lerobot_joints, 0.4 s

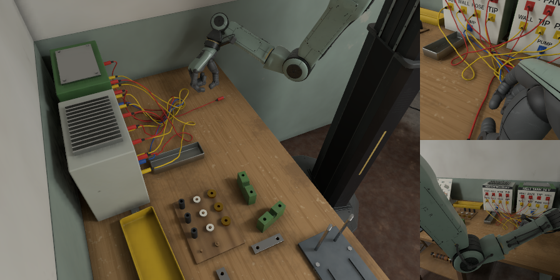R joints 40 14 95 46 -103 -38, 516 -145 53, -14 42 -90, 94 35 1, 7, tips 22 37 129, 24 75 131, 8 53 89, -14 49 80. Torso joints 690. Base. Camera 647 813 827, -10 -66 -74, -99 15 -1
{"j1.pos": 39.8, "j2.pos": 13.5, "j3.pos": 94.8, "j4.pos": 46.2, "j5.pos": -102.8, "j6.pos": -38.3, "grip.pos": 6, "thumb_x.pos": 22.3, "thumb_y.pos": 37.2, "thumb_z.pos": 128.7, "index_x.pos": 23.6, "index_y.pos": 75.0, "index_z.pos": 130.8, "middle_x.pos": 8.2, "middle_y.pos": 52.6, "middle_z.pos": 89.5, "ring_x.pos": -13.5, "ring_y.pos": 48.6, "ring_z.pos": 79.7, "t1.pos": 690.0, "forward.pos": 0.0, "left.pos": 0.0, "turn_left.pos": 0.0}

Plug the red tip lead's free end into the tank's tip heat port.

{"j1.pos": 39.9, "j2.pos": 13.6, "j3.pos": 94.4, "j4.pos": 45.8, "j5.pos": -104.0, "j6.pos": -39.7, "grip.pos": 6, "thumb_x.pos": 22.4, "thumb_y.pos": 37.1, "thumb_z.pos": 128.7, "index_x.pos": 23.2, "index_y.pos": 74.8, "index_z.pos": 130.7, "middle_x.pos": 7.4, "middle_y.pos": 52.7, "middle_z.pos": 88.8, "ring_x.pos": -13.5, "ring_y.pos": 48.7, "ring_z.pos": 79.4, "t1.pos": 690.0, "forward.pos": 0.0, "left.pos": 0.0, "turn_left.pos": 0.0}
